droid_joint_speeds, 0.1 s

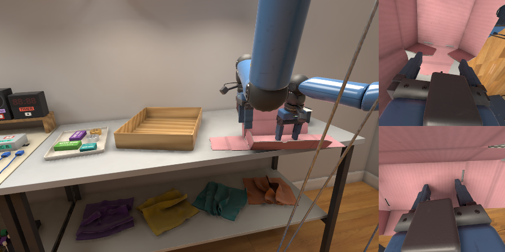R joints -25 4 89 -3 -86 26, 455 -57 757, 14 0 -99, -1 -100 0, 63. L joints -13 12 92 1 -110 -86, 471 120 830, -11 1 -99, -98 16 11, 94. Torso joints 693. Base. Camera -321 458 1121, 93 -13 -34, -15 -99 -3

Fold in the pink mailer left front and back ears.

[0.00, 0.00, -0.01, 0.00, 0.00, 0.00, 0.32, -0.03, -0.22, 0.19, -0.02, 0.14, 0.02, 0.00, 0.000, 0.000, 0.000, 0.00]
